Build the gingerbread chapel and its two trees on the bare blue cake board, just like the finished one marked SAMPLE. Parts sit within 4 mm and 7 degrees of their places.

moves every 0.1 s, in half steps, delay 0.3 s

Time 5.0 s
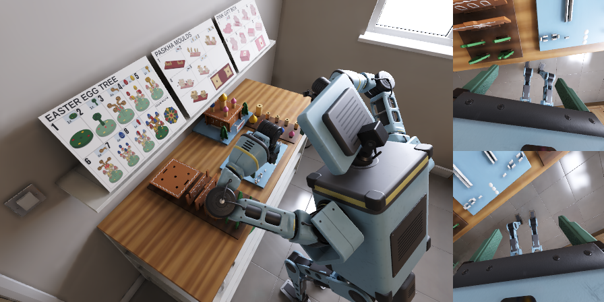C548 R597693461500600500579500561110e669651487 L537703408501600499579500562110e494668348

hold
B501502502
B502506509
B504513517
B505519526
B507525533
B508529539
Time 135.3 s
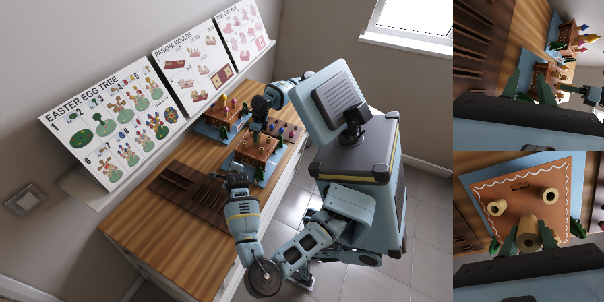C548 R537721470501600499550500586037e601666515 L501713414486566574537434566033e525688299

R499512501
R500510500
hold
R500500500
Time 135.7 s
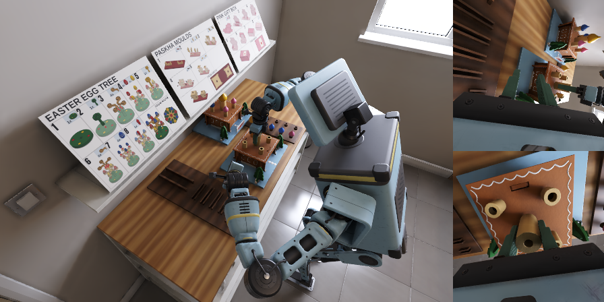C548 R537723470500600500550500586037e601666515 L501713414486566574537434566033e525688299

L500502500
hold
hold
hold
hold
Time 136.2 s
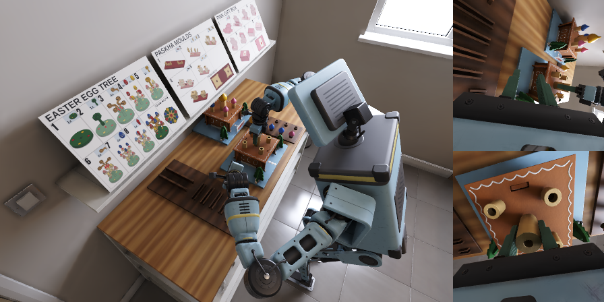C548 R537723470500600500550500586037e601666515 L501713414486566574537434566033e525689299

R500500500500500500512
hold
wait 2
R500488500
R500462500
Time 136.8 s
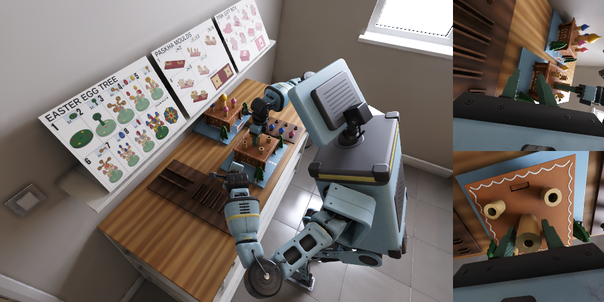C548 R537723470500600500550500586049e601666515 L501713413486566574537434566033e525689299

R501434501
R504410504
R508410512
R512430519
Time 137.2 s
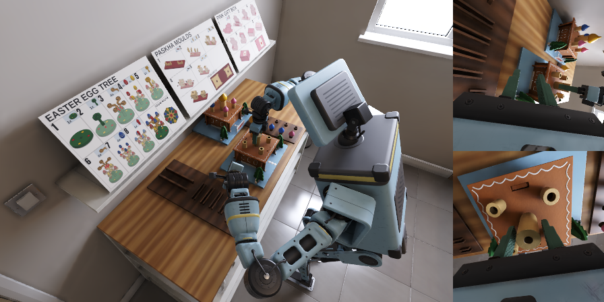C548 R537720470500600500550500586049e601665515 L501713414486566574537434566033e525689299

R517464532
R524504546e534500528
R531532561e543516542
R539546573e552528550
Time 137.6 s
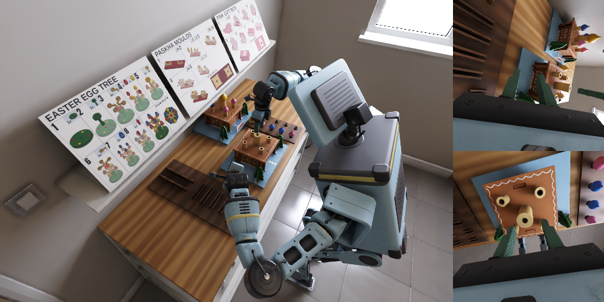C548 R539702473500600500550500586049e604658514 L501713413486566574537434566033e525689299

R542554581499500499500e561532552
R545556584
R544554583
R544554583
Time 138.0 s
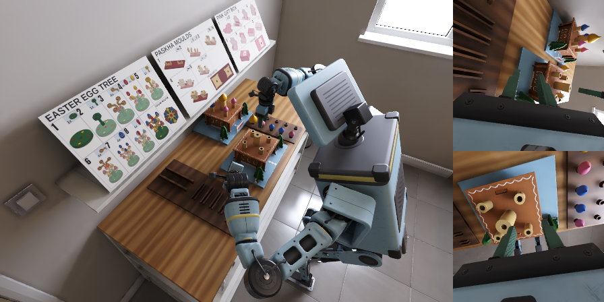C548 R545707485500600500550500586049e613660522 L501713413486566574537434566033e525689299

R544552583
R544554583
R542556579e561528522
R541560574e552526517
